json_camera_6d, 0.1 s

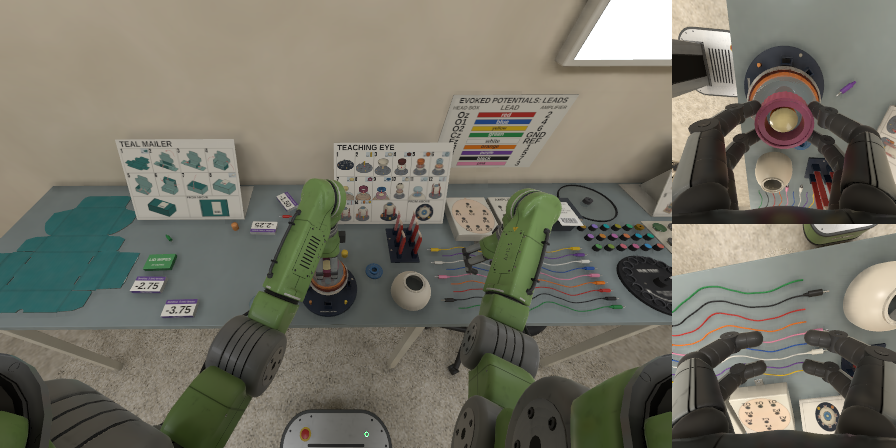R 420 129 757, 0 64 77, -99 -9 8, 40, tips 18 -28 131, 18 28 131, -18 28 131, -18 -28 131. L -25 109 735, 0 64 77, -5 -77 64, 51, tips 19 34 146, 18 -33 146, -18 -33 146, -18 34 146. Base. Head 0 50. Camera 791, 0 -64 -77
{"right": {"position": [0.420, 0.129, 0.757], "rotation": [-0.124, 0.762, -0.635, -0.992, -0.094, 0.080], "gripper": 0.040, "thumb": [0.018, -0.028, 0.131], "index": [0.018, 0.028, 0.131], "middle": [-0.018, 0.028, 0.131], "ring": [-0.018, -0.028, 0.131]}, "left": {"position": [-0.025, 0.109, 0.735], "rotation": [-0.999, 0.040, -0.031, -0.051, -0.765, 0.642], "gripper": 0.051, "thumb": [0.019, 0.034, 0.146], "index": [0.018, -0.033, 0.146], "middle": [-0.018, -0.033, 0.146], "ring": [-0.018, 0.034, 0.146]}, "base": [0.000, 0.000, 0.000], "head": [0.001, 0.873]}

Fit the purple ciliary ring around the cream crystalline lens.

{"right": {"position": [0.420, 0.130, 0.757], "rotation": [-0.124, 0.762, -0.635, -0.992, -0.094, 0.080], "gripper": 0.041, "thumb": [0.018, -0.028, 0.131], "index": [0.018, 0.028, 0.131], "middle": [-0.018, 0.028, 0.131], "ring": [-0.018, -0.028, 0.131]}, "left": {"position": [-0.025, 0.113, 0.739], "rotation": [-0.999, 0.041, -0.030, -0.050, -0.766, 0.641], "gripper": 0.036, "thumb": [0.019, 0.025, 0.145], "index": [0.018, -0.021, 0.143], "middle": [-0.018, -0.020, 0.144], "ring": [-0.018, 0.020, 0.143]}, "base": [0.000, 0.000, 0.000], "head": [-0.002, 0.873]}
